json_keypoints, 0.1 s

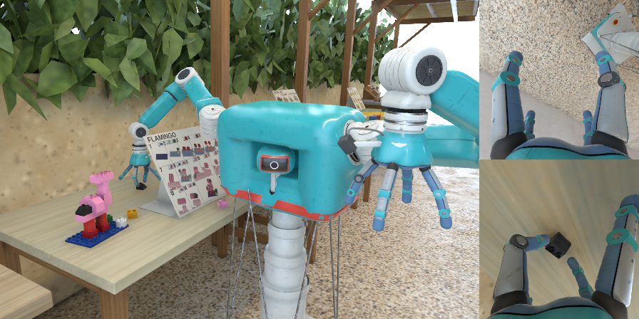R 117 -636 30, 0 0 -100, 90 45 0, 43, tips 0 -28 122, 96 0 109, 0 28 122, -94 0 110. L 403 431 274, 0 0 -100, 0 -100 0, 126, tips 0 73 123, 73 0 123, 0 -73 123, -73 0 123. Base. Camera 974 574 482, -76 -61 -24, -63 78 1
{"right": {"points": [117.1, -635.5, 150.1, 88.4, -649.9, 30.2, 145.0, -621.7, 30.0], "thumb": [0.0, -28.1, 122.5], "index": [96.1, 0.0, 108.7], "middle": [0.0, 28.5, 122.4], "ring": [-94.3, 0.0, 110.4]}, "left": {"points": [403.4, 431.4, 393.5, 402.9, 358.4, 273.5, 403.1, 504.5, 273.5], "thumb": [0.0, 72.7, 123.1], "index": [72.8, 0.0, 123.1], "middle": [0.0, -72.8, 123.1], "ring": [-72.8, 0.0, 123.1]}, "base": [0.0, 0.0, 0.000]}

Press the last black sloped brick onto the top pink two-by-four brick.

{"right": {"points": [116.8, -635.8, 139.1, 91.2, -648.8, 19.2, 142.0, -623.6, 19.0], "thumb": [0.0, -24.5, 122.7], "index": [95.6, 0.0, 108.8], "middle": [0.0, 25.2, 123.0], "ring": [-96.3, 0.0, 109.1]}, "left": {"points": [403.1, 431.3, 393.5, 402.6, 358.3, 273.4, 402.8, 504.4, 273.5]}, "base": [0.1, 0.0, 0.000]}
